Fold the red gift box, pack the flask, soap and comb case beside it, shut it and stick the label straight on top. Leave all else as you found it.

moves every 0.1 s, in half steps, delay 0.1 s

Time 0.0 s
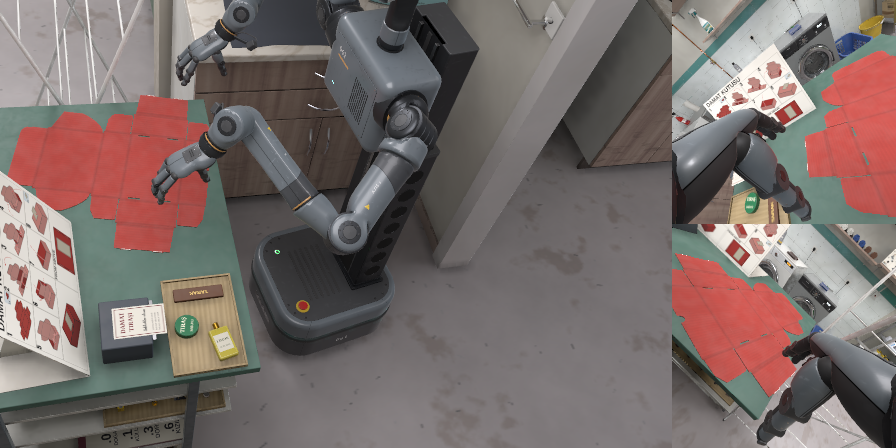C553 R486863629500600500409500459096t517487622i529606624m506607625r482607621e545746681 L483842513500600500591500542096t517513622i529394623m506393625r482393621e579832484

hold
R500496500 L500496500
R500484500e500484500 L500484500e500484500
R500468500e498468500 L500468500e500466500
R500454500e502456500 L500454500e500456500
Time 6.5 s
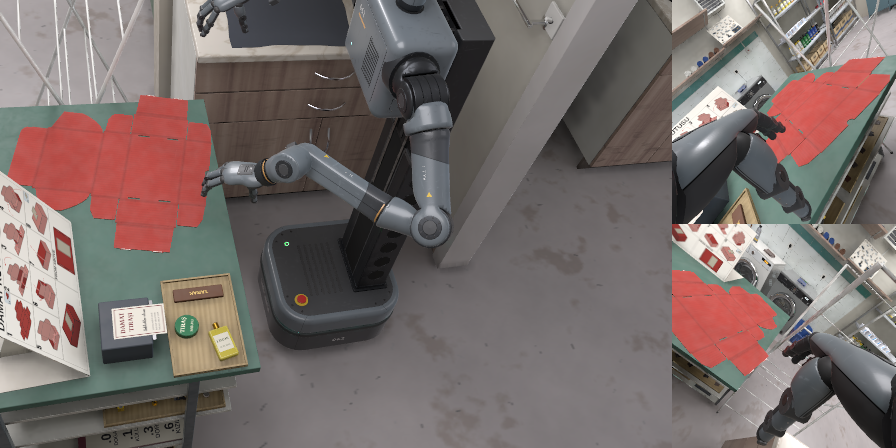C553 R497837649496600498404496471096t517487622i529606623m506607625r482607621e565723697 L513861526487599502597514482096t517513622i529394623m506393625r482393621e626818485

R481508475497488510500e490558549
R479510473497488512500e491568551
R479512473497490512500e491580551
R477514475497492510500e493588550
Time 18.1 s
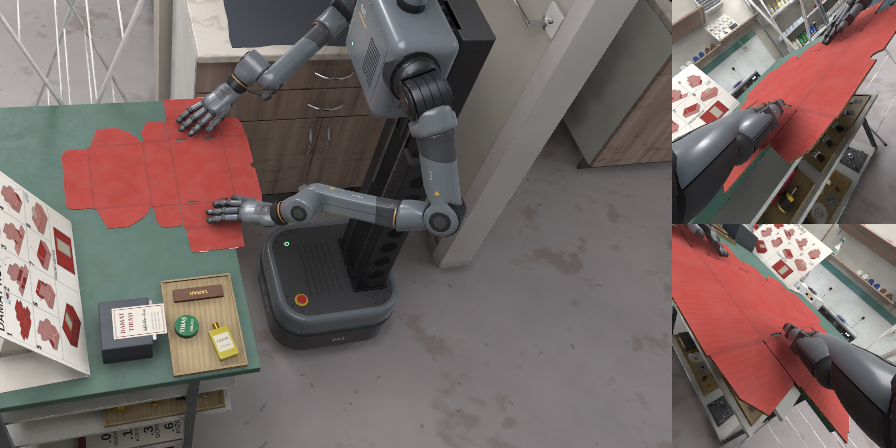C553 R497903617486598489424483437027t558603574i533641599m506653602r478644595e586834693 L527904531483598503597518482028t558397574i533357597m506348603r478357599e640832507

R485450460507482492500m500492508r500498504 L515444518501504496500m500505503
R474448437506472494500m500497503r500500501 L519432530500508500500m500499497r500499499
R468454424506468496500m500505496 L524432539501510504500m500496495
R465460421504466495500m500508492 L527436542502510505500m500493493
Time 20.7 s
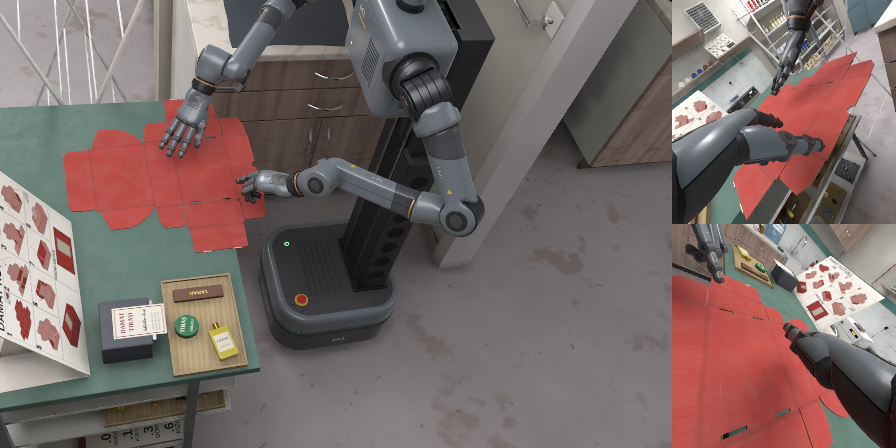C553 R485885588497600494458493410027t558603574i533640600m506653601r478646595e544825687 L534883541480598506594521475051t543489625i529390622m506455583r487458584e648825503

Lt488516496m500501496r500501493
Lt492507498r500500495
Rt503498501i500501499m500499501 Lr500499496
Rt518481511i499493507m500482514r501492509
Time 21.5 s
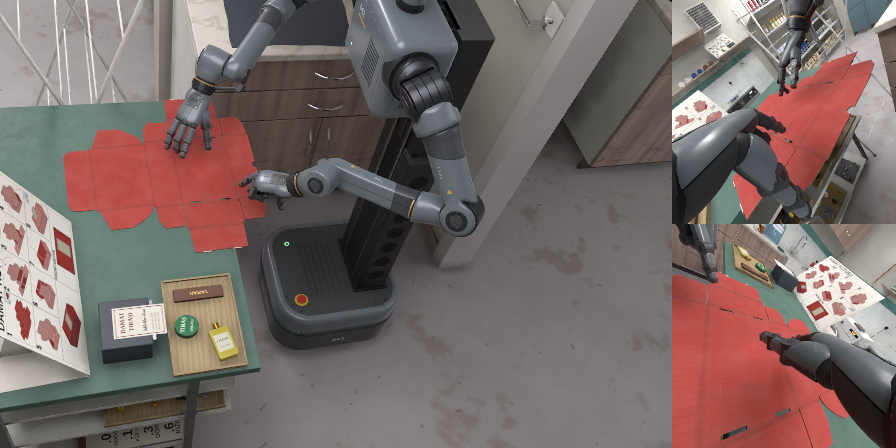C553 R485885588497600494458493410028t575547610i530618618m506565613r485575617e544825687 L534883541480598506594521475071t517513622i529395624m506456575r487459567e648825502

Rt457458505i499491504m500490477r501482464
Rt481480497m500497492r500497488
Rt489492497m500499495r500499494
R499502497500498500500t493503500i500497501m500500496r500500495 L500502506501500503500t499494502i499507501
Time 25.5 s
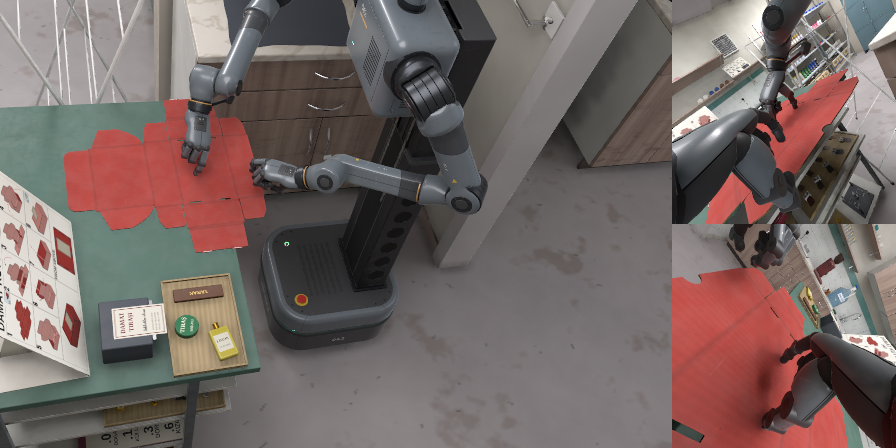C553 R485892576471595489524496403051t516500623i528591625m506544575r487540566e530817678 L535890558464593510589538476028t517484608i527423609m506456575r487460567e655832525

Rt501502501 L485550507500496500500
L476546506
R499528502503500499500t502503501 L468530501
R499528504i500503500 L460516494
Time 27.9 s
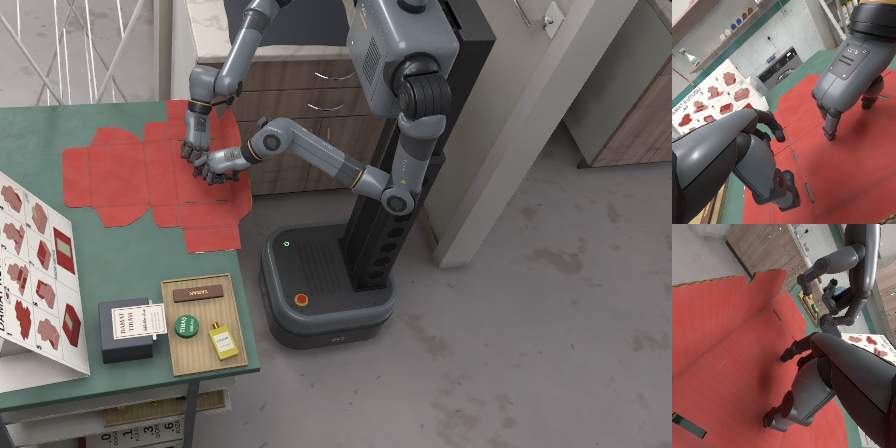C553 R485892575470595489523496403048t514504624i528593626m506544572r487540564e530818677 L503876546486599497597514522027t517483607i527423609m506456575r487460567e618847531

R499530508t504508500i499486500m500500497
Rt503498500i499492500m500500497r500500497 L494504500
Rt503492501i500497500m500500497 L492504499
Rt503489501i500499500m500500497r500501497
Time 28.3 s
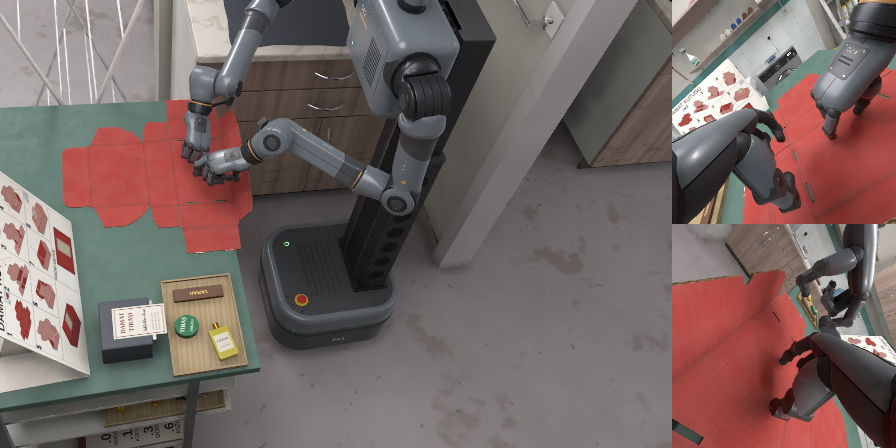C553 R485892574471595487524494403032t514517624i527587626m506544568r487541560e530818677 L503877546487599497597514522028t517484608i527423609m506456575r487460567e618847531

Rt503488501i500501500
Rt503487500i500502499m500501500r500501500
Rt503486500i500503500m500500502r500500502
Rt503485500m500500504r500500504 L503502497497504501500t500504503i500496504
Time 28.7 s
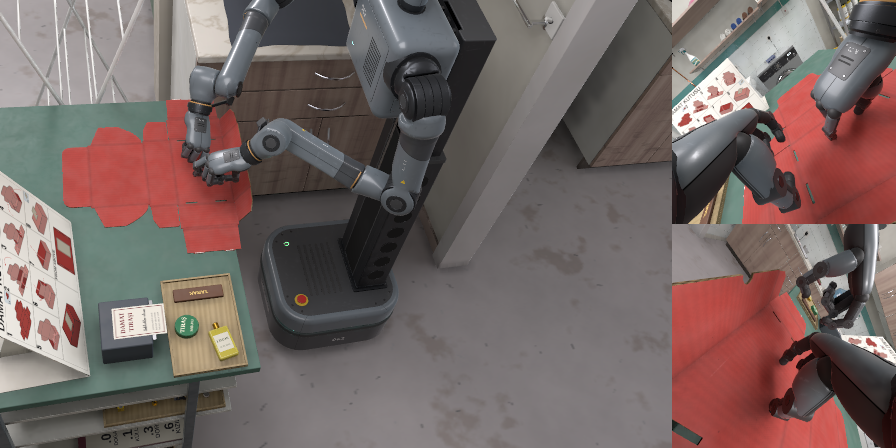C553 R485892574470595488524495403033t514517624i527588625m506544566r487542558e530818677 L503877546487599497597514522028t517484608i527423609m506456575r487460567e618847531

Ri500503500m500499504r500499504 L528500489492516505500t500509511i501490512
Rm500500504r500499503 L552498481488526509500t500510514i501491514
Rr500499503 L562496476488530509500i500495509
Ri500502500m500500502 L559498477486530508500i500497504
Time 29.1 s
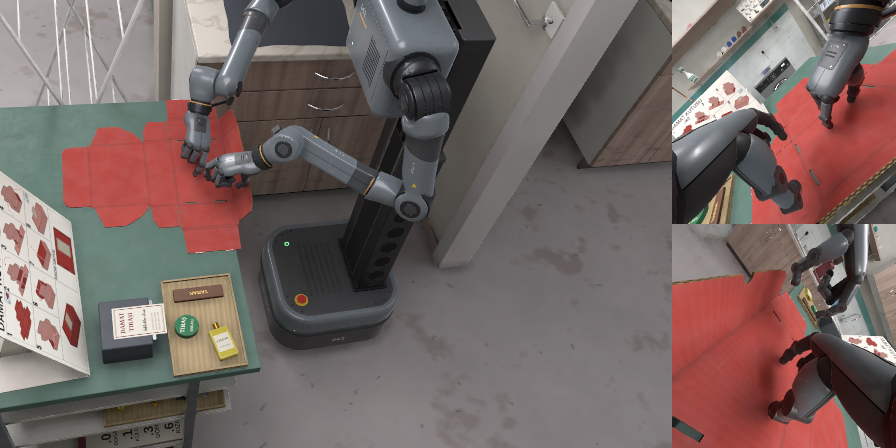C553 R485892575470595488524495403038t514512624i527589625m506544571r487540563e530818677 L511876543481598492598519508043t517494620i527413622m506456575r487460567e626845526

Rt503490500 L548508479486526508500t500501501
Rt503490500m500500501r500500501 L533522484492520505500t500501500
Ri500503500m500500501 L512544491
Rr500500501 L491554495t500501500
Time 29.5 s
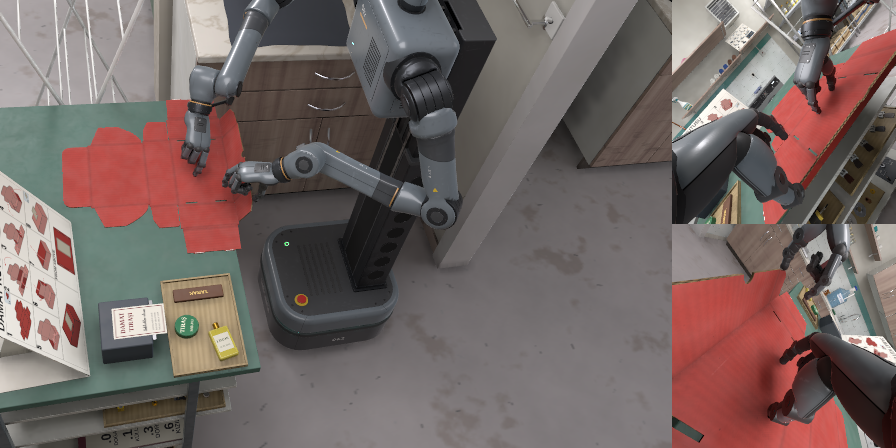C553 R485892575470595488524495403040t513510624i527589625m506544573r487540565e530818677 L521880538474596489596524489046t517496622i527411624m506456575r487460567e641837516

Rm500500501 L479546494
L469526491501498498500
L459504489501496496500
L451490488503492492500
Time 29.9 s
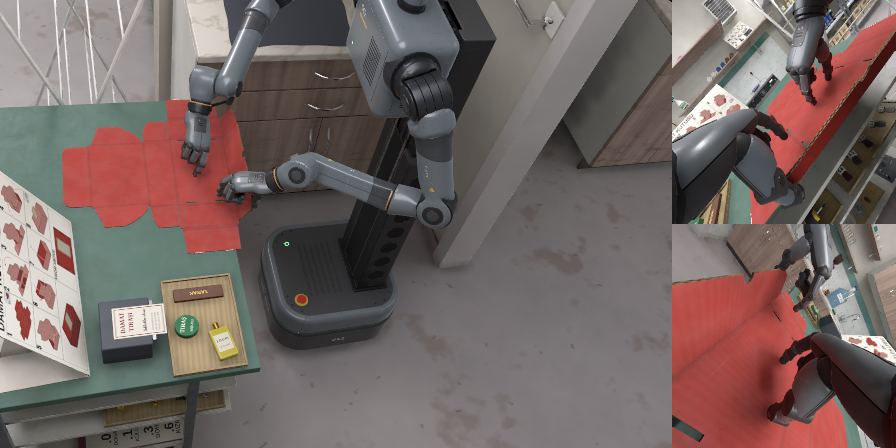C553 R485892575470595488524495403040t513510624i527589625m506544573r487540565e530818677 L517886537475596489597524490047t517496622i527411624m506456575r487460567e638839517

L446486491503490491500
L444490496504488489500
L445494505507484488500
L449496518507482486500
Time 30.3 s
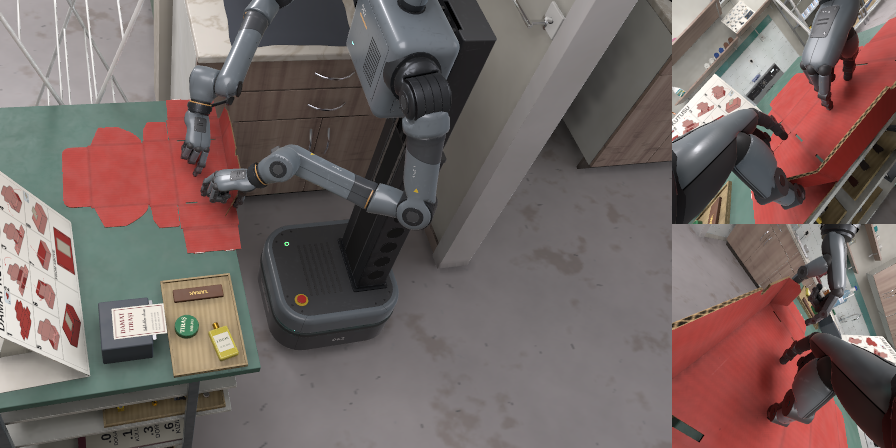C553 R485892575470595488524495403040t513510624i527589625m506544574r487540565e530818677 L505883536484598491599516501047t517497622i527411624m506456575r487460567e622843518

L463498531507482486500
L479500541509482486500
L496502545509482486500e474510535
L511506545509484486500
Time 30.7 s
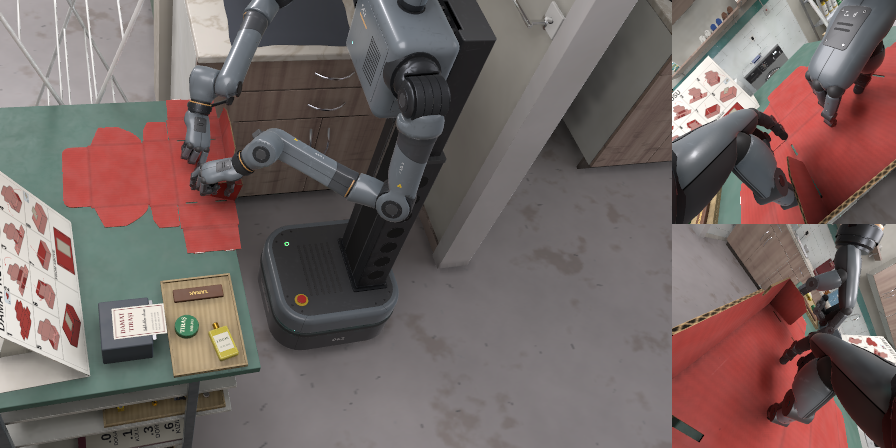C553 R485892575470595488524495403040t513510624i527589625m506544574r487540565e530818677 L501883544495600496599506515047t516496622i527411624m506456575r487460567e613846526

L520510537509484488500
L518502526505488491500
L504474512502500501500
L491446501499510508500
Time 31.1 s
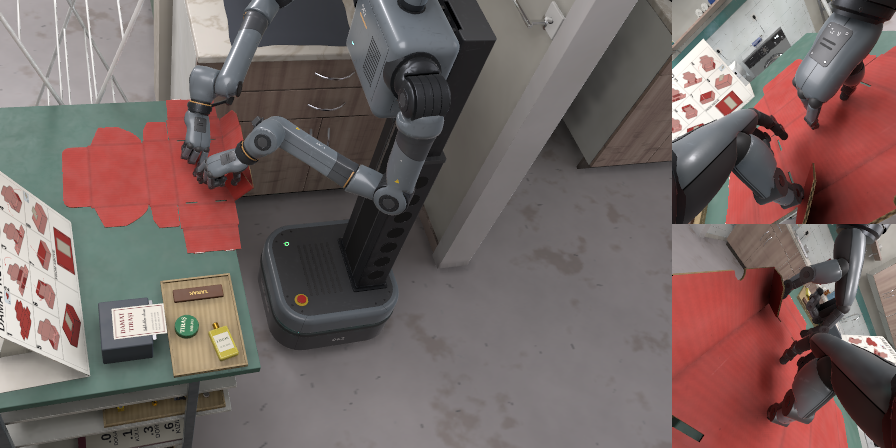C553 R485892575470595488524495403040t513510624i527589625m506544574r487540565e530818677 L505881550499600500598501522046t516496622i527411624m506456575r487460567e614847530

L484434496497512509500t501501500
L483440494497510508500t501501500
L487466495498506506500t501501500
L492492499
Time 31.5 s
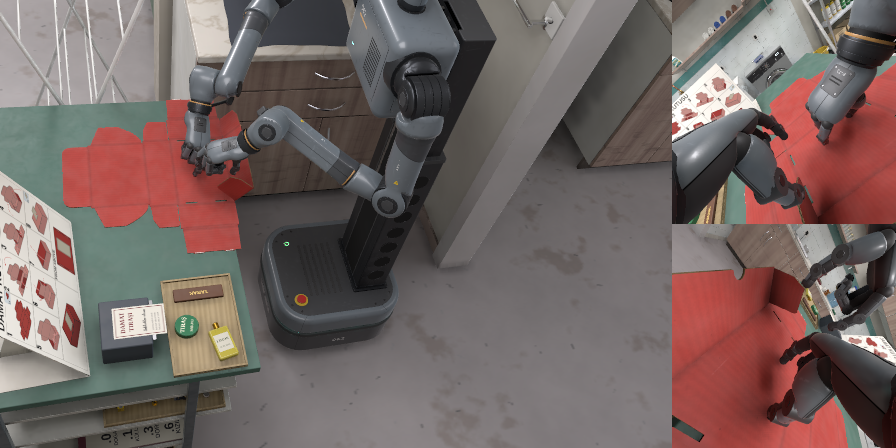C553 R485892575470595488524495403040t513510624i527589625m506544574r487540565e530818677 L503869549493600499599507515047t517496622i527411624m506456575r487460567e612847528

hold
hold
Lt499500500
hold
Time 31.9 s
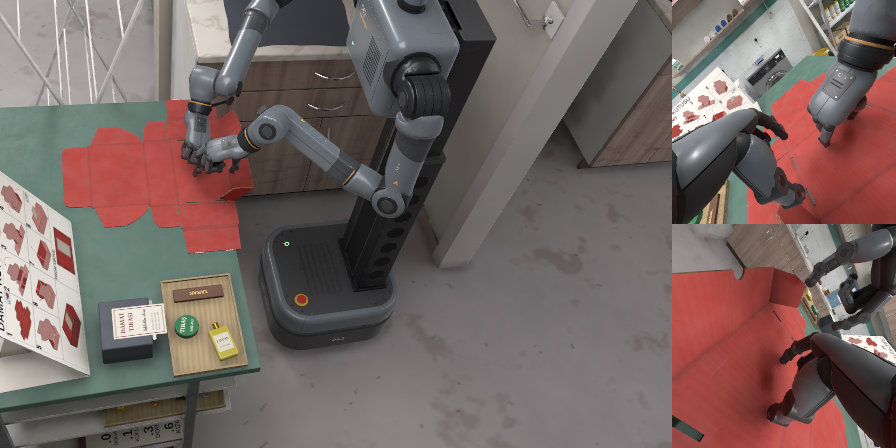C553 R485892575470595488524495403040t513510624i527589625m506544574r487540565e530818677 L502869549493600499599508514047t517497622i527411624m506456575r487460567e612847528

hold
L477506477500516500500t500499498i500502497
L459508455500532500500t500494492i499508489
L450508444501536503500t500488486i499511487
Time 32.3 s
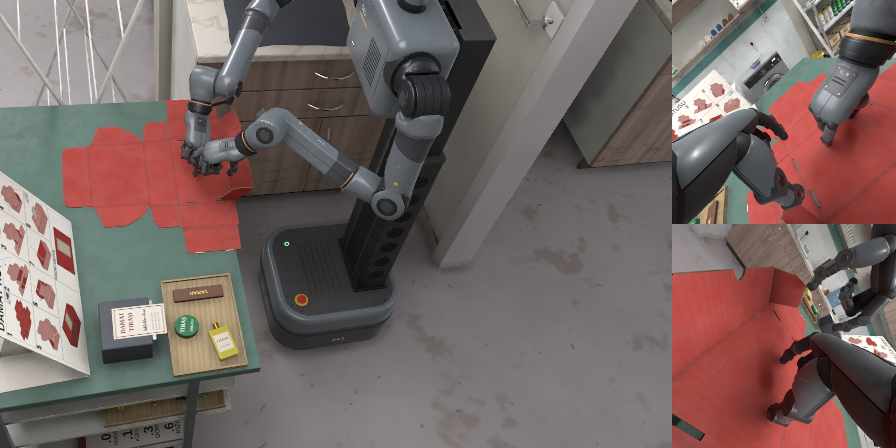C553 R485892575470595488524495403041t513510624i527590625m506544574r487540565e530818677 L499870545493600499600508503042t517494620i527415620m506456575r487460567e610845522

L448506443501536503500t501489496i500505500m500500499r500500499
L450506445501536503500t500501499i500499499m500500501r500500501
L450506445501536503500t500499495i500502495r500500501
L450508445501536503500t500501495i500501493m500500501r500500501
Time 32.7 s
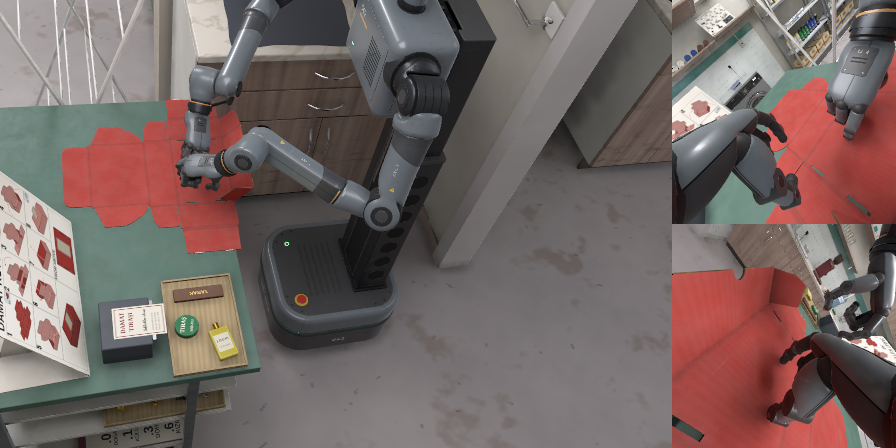C553 R485892575470595488524495403041t513510624i527589625m506544574r487540565e530818677 L490871535491600502597509480032t517487615i527420616m506456575r487460567e604841512

L450508445501536503500t500498494i500502495
L455514449501536503500t500497500i500504499m500500499r500500499
L459522455501534504500t500490499i499511497m500500497r500500497
L464536464501522503500t500498499i500502499m500500499r500500499
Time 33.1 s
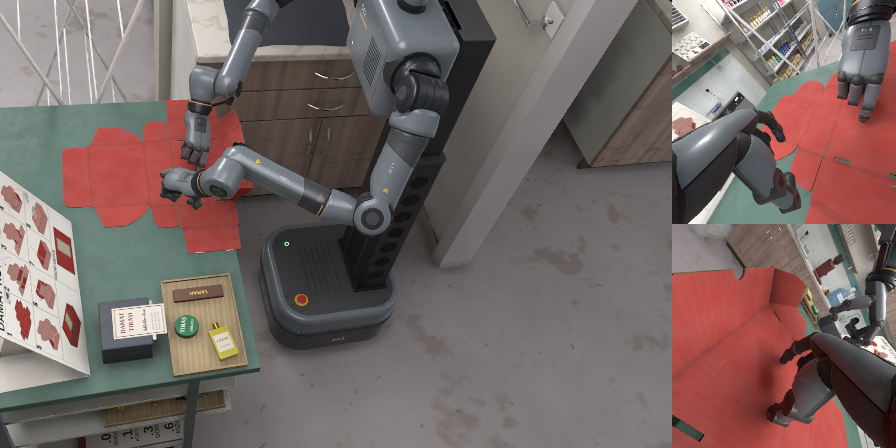C553 R485892575470595488524495403041t513509624i527589625m506544574r487540565e530818677 L480874523490599505587511452025t517482609i526426609m506456574r487460566e592831499

L472548473502510501500t500502499i500497500m500500501r500500501
L479560482
L483570488m500500501r500500501
L486574493
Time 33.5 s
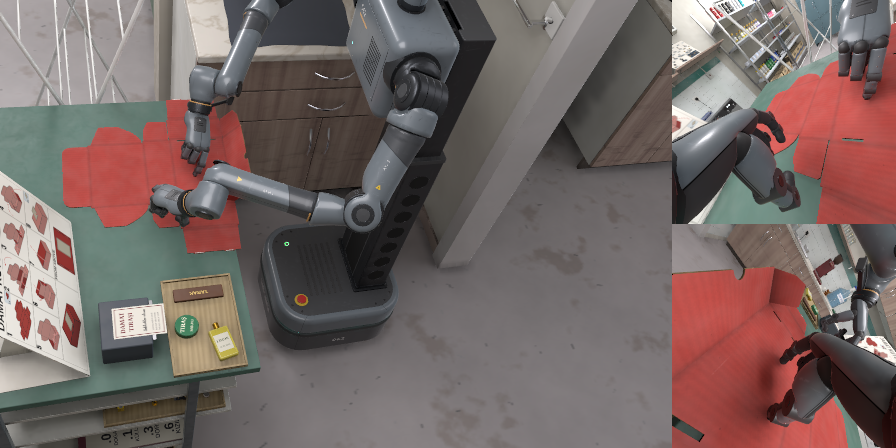C553 R485892575470595488524495403041t513509624i527589625m506544574r487540565e530818677 L476884519490599507584512447027t517484608i527424609m506456575r487460567e588830500

L488572491
L491546495
hold
L496504501
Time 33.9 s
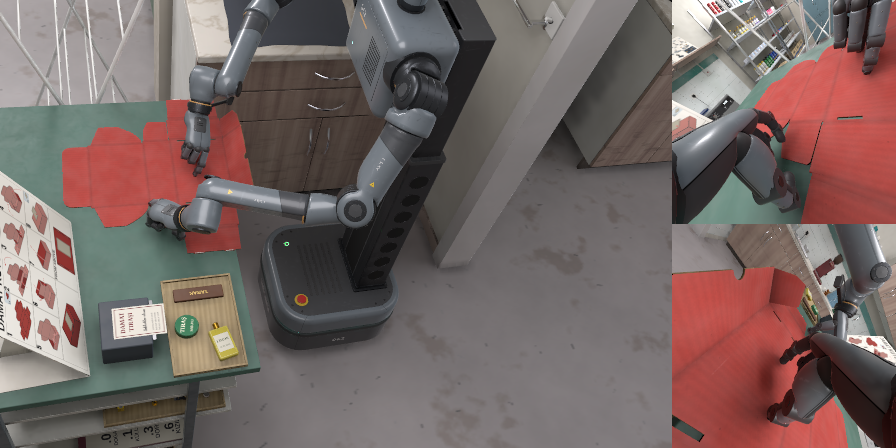C553 R485892575470595488524495403041t513509624i527589625m506544574r487540565e530818677 L475896518490599507584512447028t517484608i527424609m506456575r487460567e584831504

hold
hold
L492504504
L490506505
L487506506
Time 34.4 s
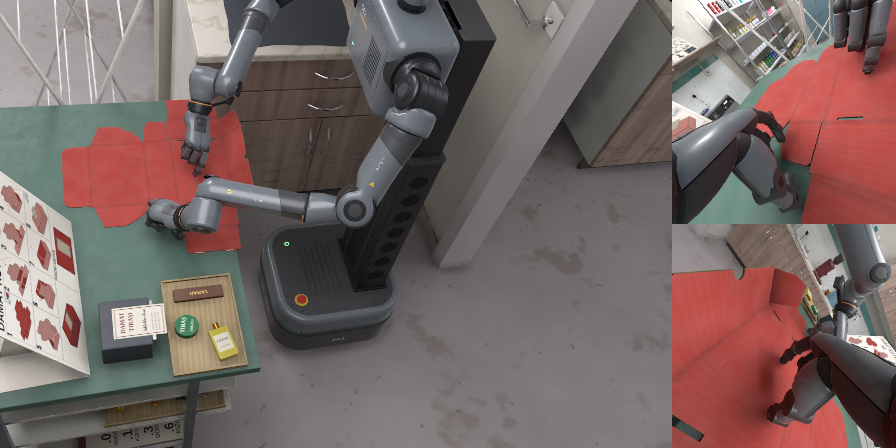C553 R485892575470595488524495403041t513509624i527589625m506544574r487540565e530818677 L474896518490599507584512448028t517484608i527424609m506456575r487460567e584831504

L490510503
L494512500
L496514501
L496502501
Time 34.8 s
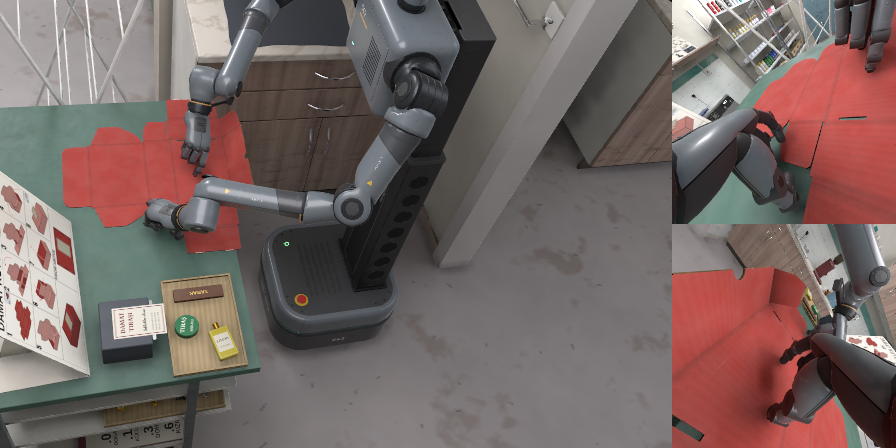C553 R485892575470595488524495403041t513509624i527589625m506544574r487540565e530818677 L474897519490599506584512448028t517484608i527424609m506456575r487460567e582831505

hold
hold
hold
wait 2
L496504505
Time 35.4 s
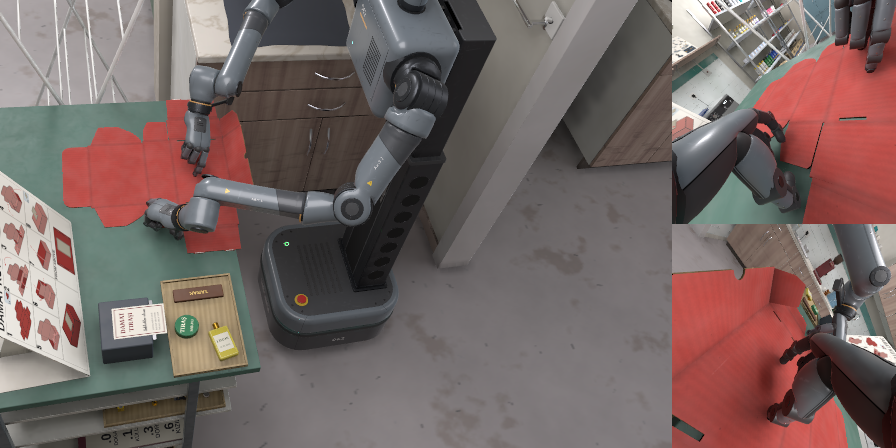C553 R485892575470595488524495403041t513509624i527589625m506544574r487540565e530818677 L474897519490599507584512448028t517484608i527424609m506456575r487460567e583831505

L495506509
L493506512
L493504512
hold
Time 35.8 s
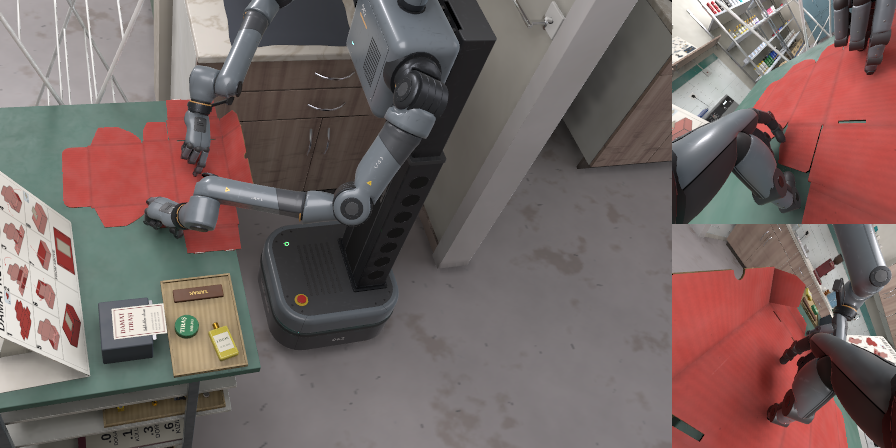C553 R485892575470595488524495403041t513509624i527589625m506544574r487540565e530818677 L473897520490599507584512448028t517484608i527424609m506456575r487460567e582831506

hold
hold
L494506504
L493506508
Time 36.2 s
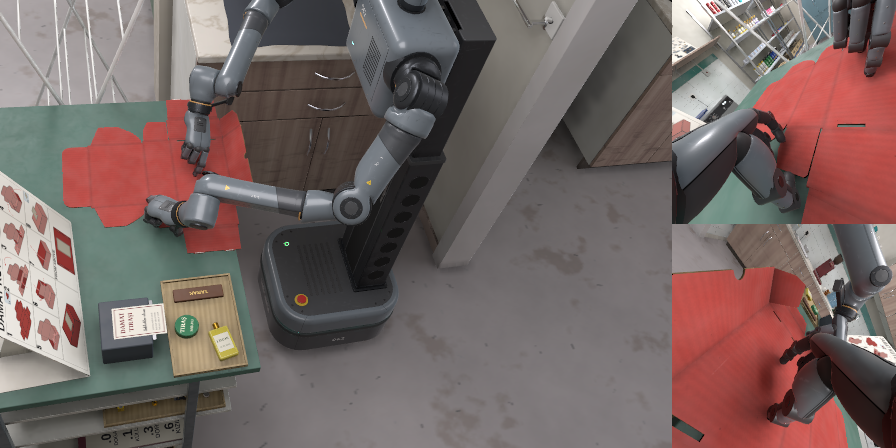C553 R485892575470595488524495403041t513509624i527589625m506544574r487540565e530818677 L473897521490599507584512448028t517484608i527424609m506456575r487460567e582832506

L495506509
Lt501500500
Lt502500500
hold
L494504504t503499500
L493494506
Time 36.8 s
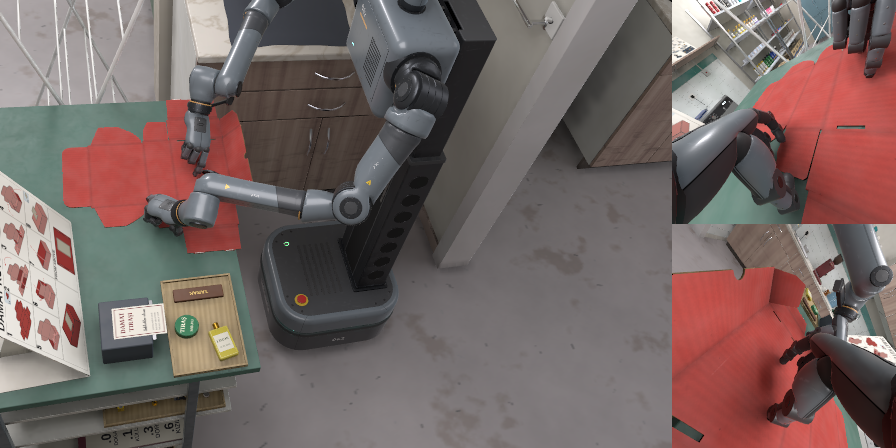C553 R485892575470595488524495403041t513509624i527589625m506544574r487540565e530818677 L473897522490599506584512447029t516485608i527424609m506456575r487460567e582832506

L493480508
L493466514t504499499
L492458523500498500500t504498499
L490458534502496501500
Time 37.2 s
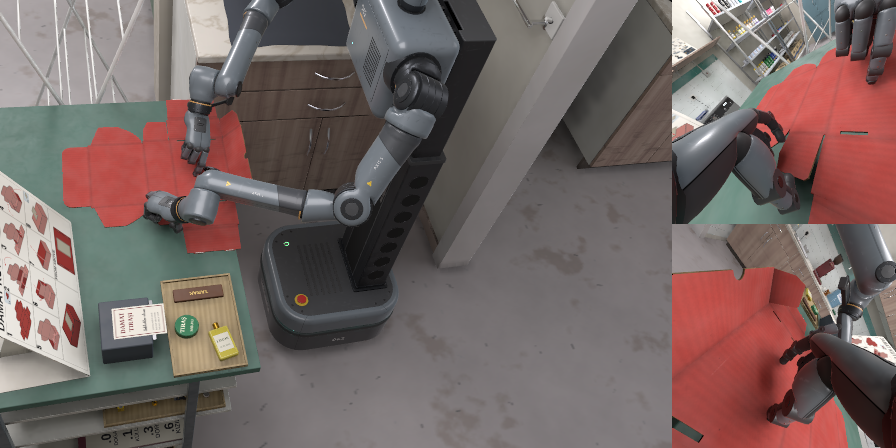C553 R485892575470595488524495403041t513509624i527589625m506544574r487540565e530818677 L472891523490599506584512448029t516485608i527424609m506456575r487460567e583831505

L485460546505494498500t504498499
L483470558511490493500
L478482565516482491500t505499499
L477504568518478492500
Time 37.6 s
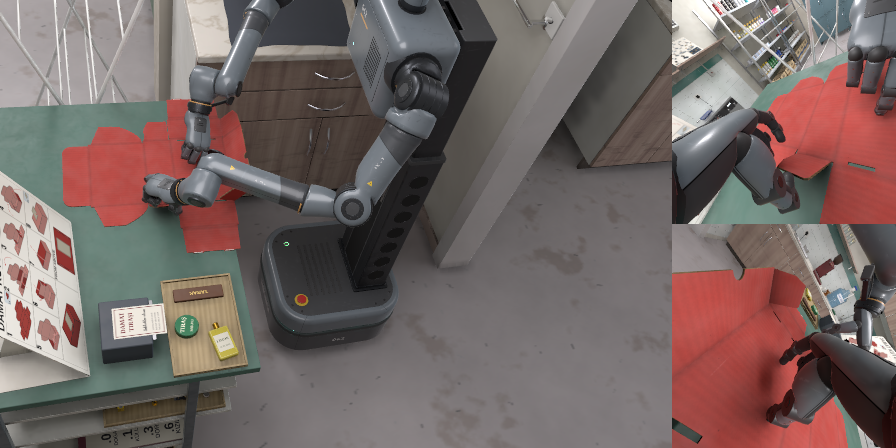C553 R485892575470595488524495403042t514508624i527588625m506544574r487540565e530818677 L471882529491599509587512452028t516484607i527424609m506456575r487460567e582832506

L476524566518478492500
R498532510 L480544554518478492500t500502501
L482552543517476494500t498503501
L485548531518476496500t498502501
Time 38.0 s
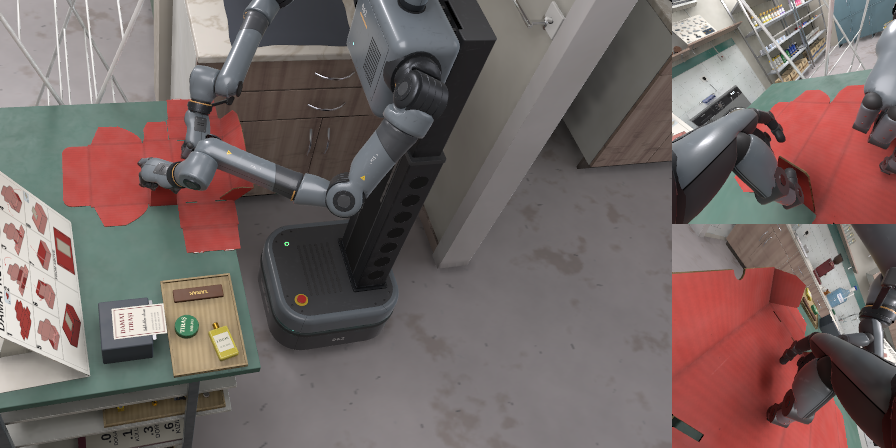C553 R485892575470595488524495403041t514509624i527589625m506544574r487540565e530818677 L467885545495597522595512470027t521483607i527424609m506456575r487460567e579836517

R499532508 L489538519516478497500t498502501
R499530508 L494496511t498501500
L498452506498498499500t498501500
L503432499494500500500
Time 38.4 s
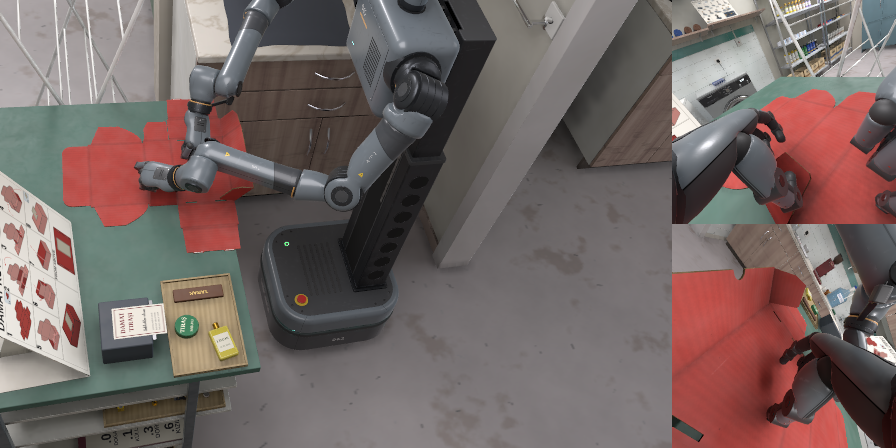C553 R485892575470595488524495403041t514509624i527589625m506544574r487540565e530818677 L466887549493595529598512482029t518485608i527424609m506456575r487460567e580838520

L510436495493502502500t499500500
L537452481490502509500
L566470465486498514500
L585488452485498518500
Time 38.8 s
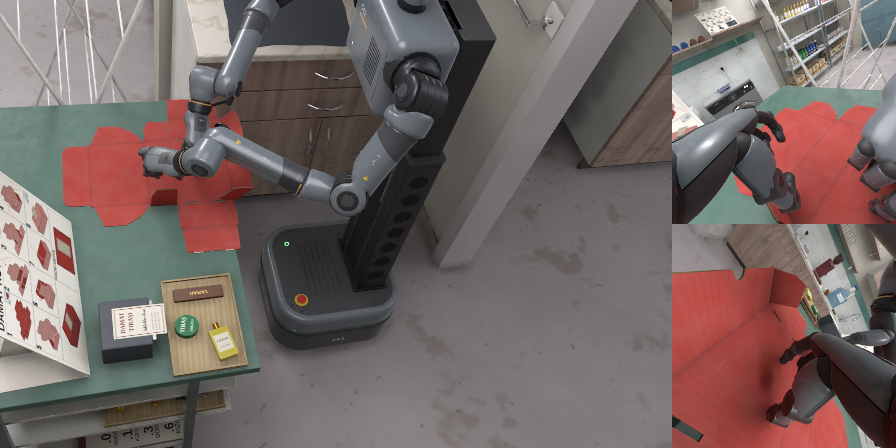C553 R485892575470595488524495403042t514508624i527589625m506544574r487540565e530818677 L472875546489597522597516481029t517485608i527423609m506456575r487460567e590840516

L589498447484498520500
R499530508 L590514446489500517500
L588528447496502516500
L586538446499502515500
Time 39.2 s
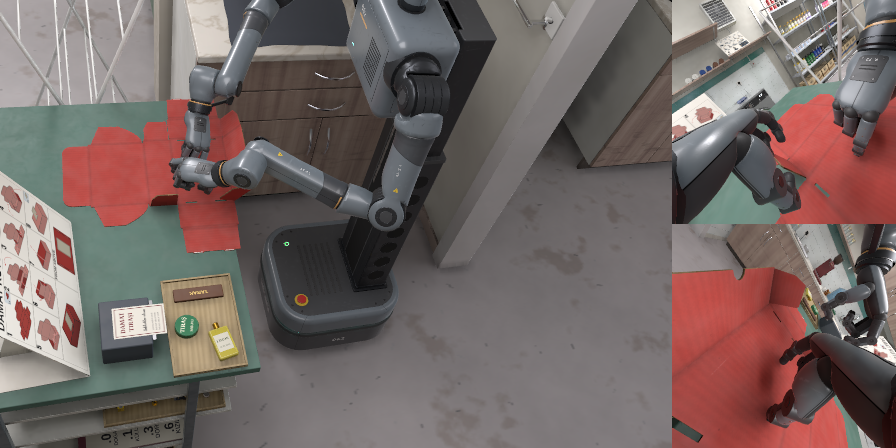C553 R485892575470595488524495403042t514508624i527589625m506544574r487540565e530818677 L489873535476596513595526481029t517485608i527424609m506456575r487460567e610842512

L584544445499502515500
L585548448499502515500
L585548448498502516500
L586548446499502515500
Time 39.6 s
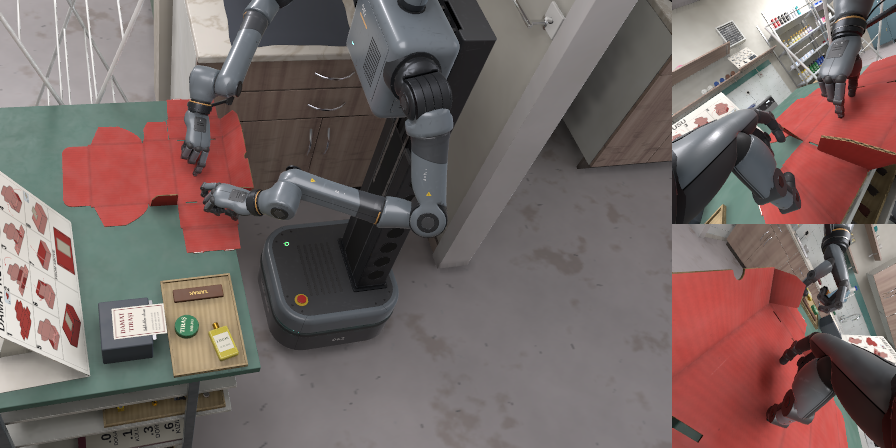C553 R485892575470595488524495403042t514508624i527589625m506544574r487540565e530818677 L510883523464592512590538479029t517485608i527423609m506456575r487460567e638833506

L579546448500500513500
L546530468499500508500
L513514488
hold
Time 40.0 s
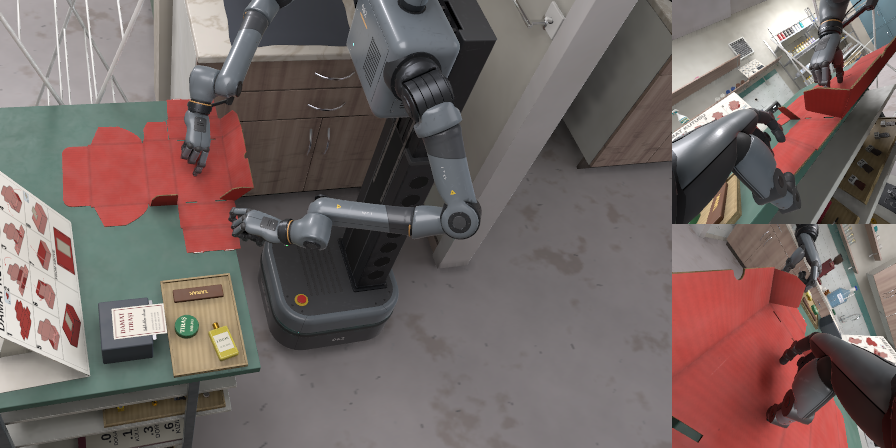C553 R485892575470595488524495403042t514508624i527589625m506544574r487540565e530818677 L524889514455589511586546477029t517485608i527424609m506456575r487460567e646823499

hold
hold
hold
L493502502
hold
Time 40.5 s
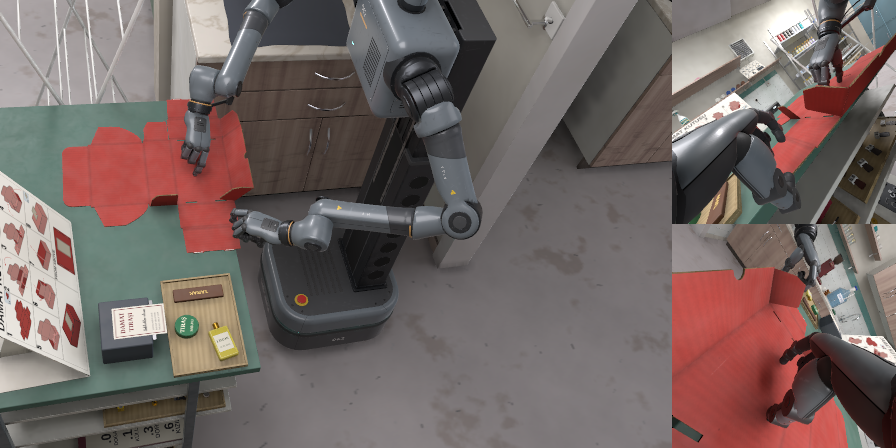C553 R485892575470595488524495403042t514508624i527589625m506544574r487540565e530818677 L524889514456589511586546477029t517485608i527424609m506456575r487460567e646823499

hold
hold
L488526498
L481546495
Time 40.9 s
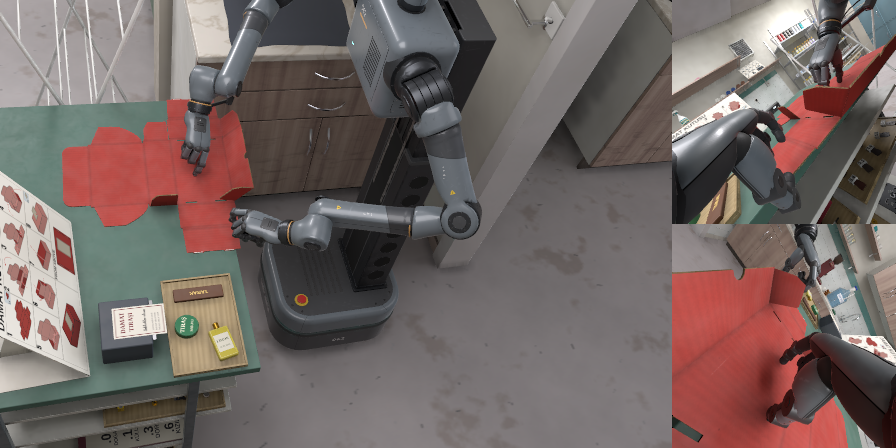C553 R485892575470595488524495403042t514508624i527589625m506544574r487540565e530818677 L524890514456589511586546477029t517485608i527423609m506456575r487460567e645824499

L470544493
L464530493
L460516494
L459502496501502498500
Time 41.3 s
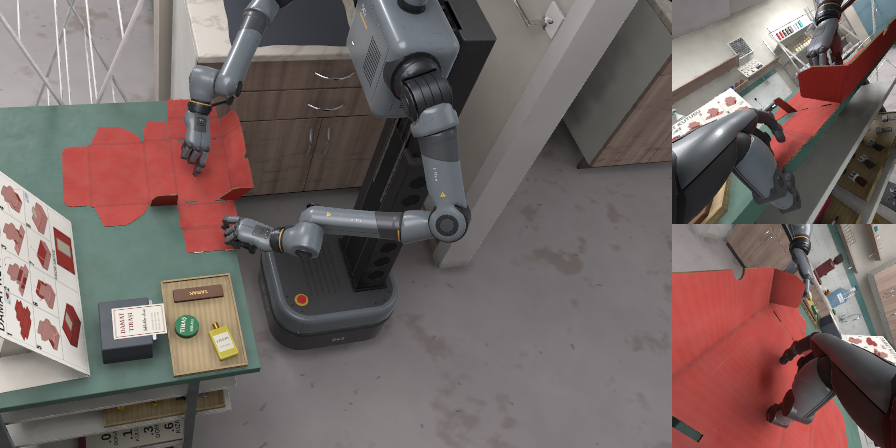C553 R485892575470595488524495403042t514508624i527589625m506544574r487540565e530818677 L519897513456589511586546477029t517485608i527424609m506456575r487460567e639826498

L465480496498502493500
L474462497497502486500t500499500
L471444502492508480500t498497499
L471436511490514475500t497495498e468486471
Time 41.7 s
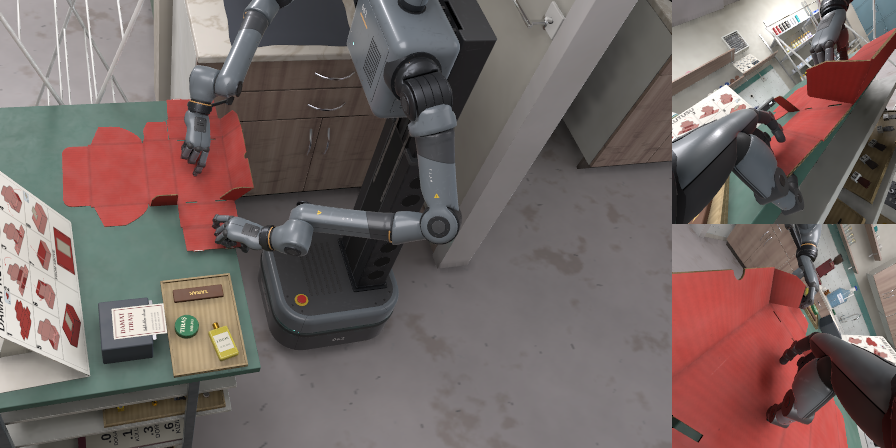C553 R485892575470595488524495403042t514508624i527589625m506544574r487540565e530818677 L513893513463592511589539475031t519487609i527424609m506456575r487460567e633827496

R499532508 L480440520489520471500t498497499e459474460
L485440529491526473500t498498499
L486444538490530479500
L488448545493534485500
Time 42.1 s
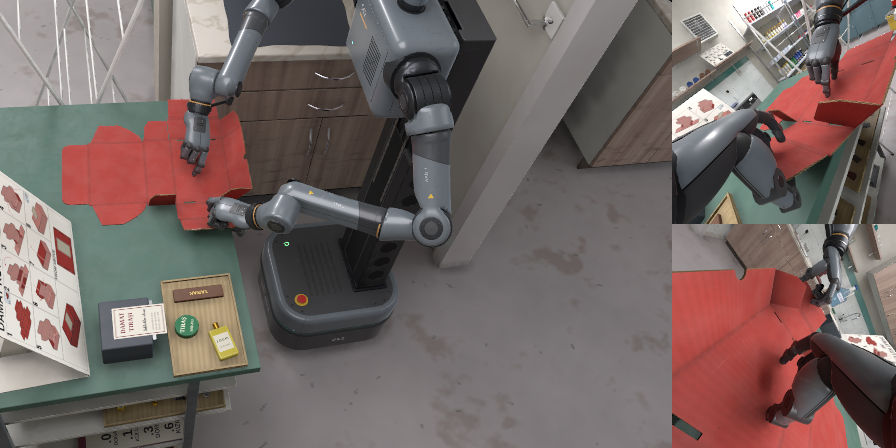C553 R484892575470595488523495403042t514508624i527589625m506544574r487540565e530818677 L510881516480598508590522462028t517484608i527423609m506456575r487460567e626822489

L489450553495536490500
L488452562498538495500
L486460567501538498500t501500499
L485468571501538498500
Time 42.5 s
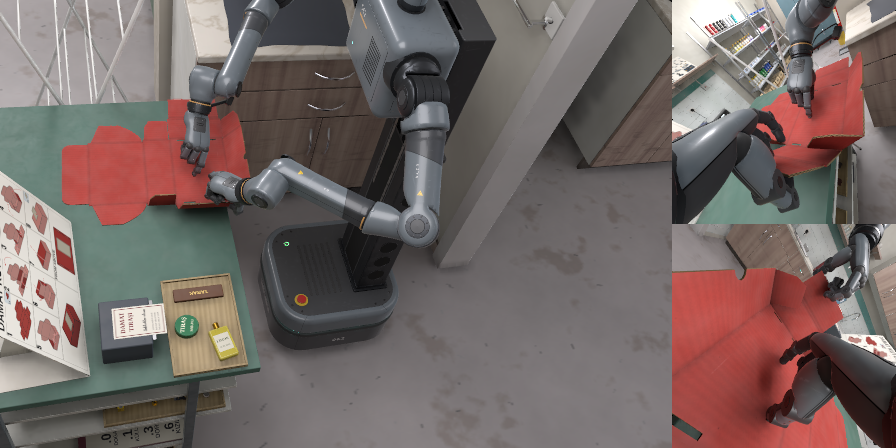C553 R484892575470595488523495403042t514508624i527589625m506544574r487540565e530818677 L508869529489599508576514436027t516484608i527423609m506456575r487460567e612815481

L483478575501538498500t501500500
L483486575500536500500
L483494575502536501500t501501500
L484502573503536499500
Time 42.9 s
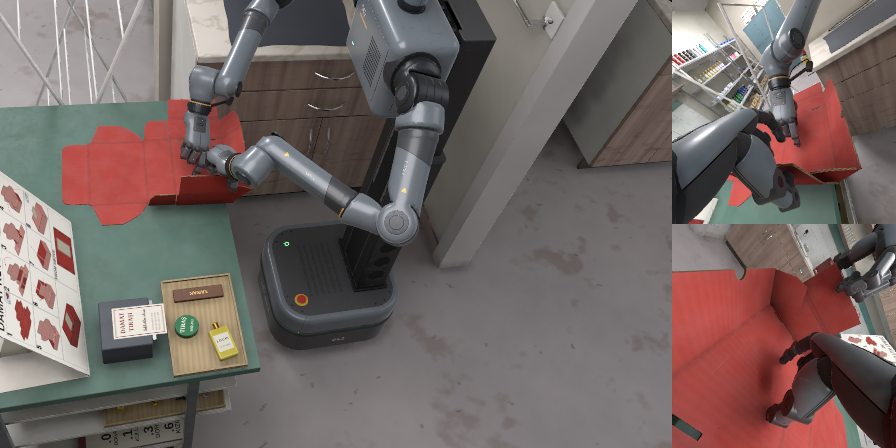C553 R484892575470595488523495403042t514508624i527589625m506544574r487540565e530818677 L506865543492599511558514420027t517484607i527423609m506456575r487460567e603815482

L483506564501530498500
L483498547500520500500
L490468498500510500500
R503530510 L499444457
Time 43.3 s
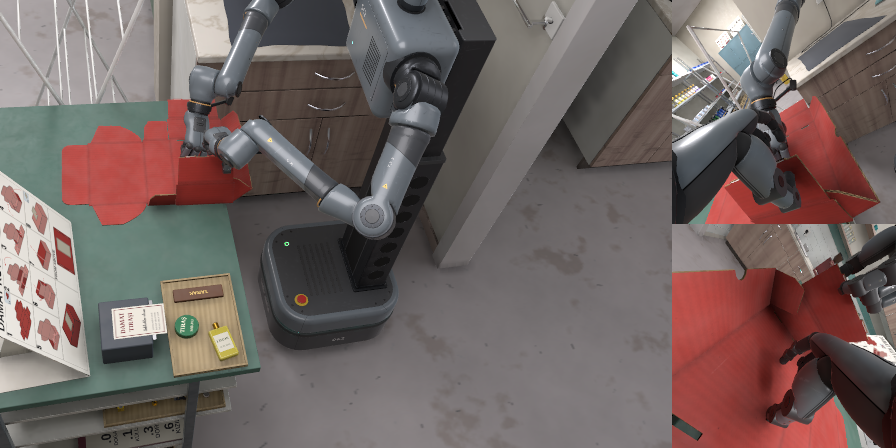C553 R484892575470595488523495403042t514508624i527589625m506544574r487540565e530818677 L503864558494599513539514409028t518484607i527423609m506456575r487460567e591817486

L500458460
L497486484t500501500
hold
hold
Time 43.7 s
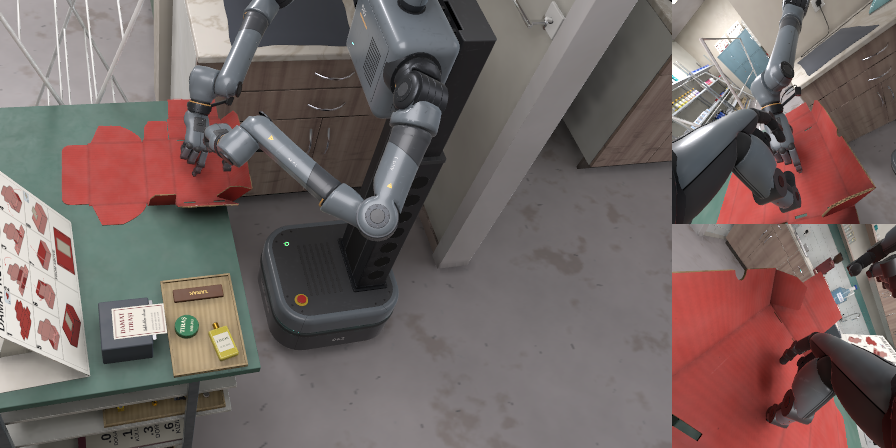C553 R484892575470595488523495403042t514508624i527589625m506544574r487540565e530818677 L504856551494599513538514409028t518484608i527423609m506456575r487460567e592813483

hold
L496502499
Li500499500
R503504514503504492500t503493500 L493506489499498502500t499506507i500493507
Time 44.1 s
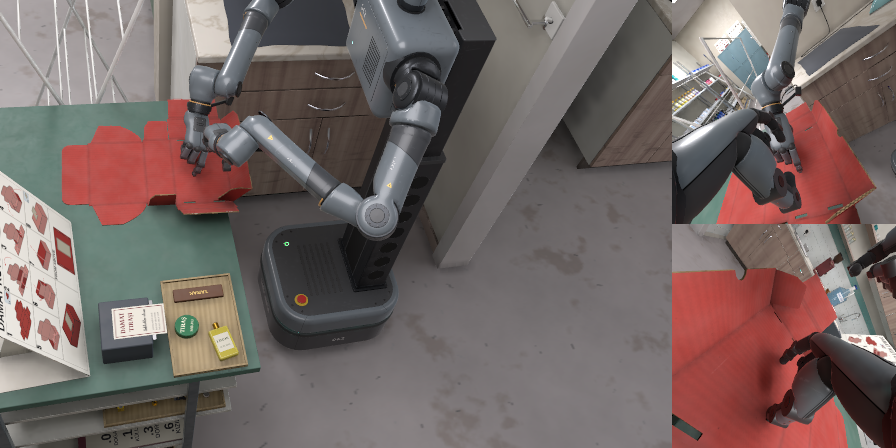C553 R484892575470595488523495403042t514508624i527589625m506544574r487540565e530818677 L503856551494599513538514409029t518485608i527423609m506456575r487460567e592813483

R504462518504512482500t503491500i501505500m500500501r500500501 L488510474498496506500t500510513i501488515
R502422518503518480500t502492500i500504500 L486512469497494508500t500513514i501489514
R506402519503518480500t500495500i500504500m500500501r500500501 L489510472497494508500t500509509i500495508
R511418523502522484500 L490510481494496506500i500497503
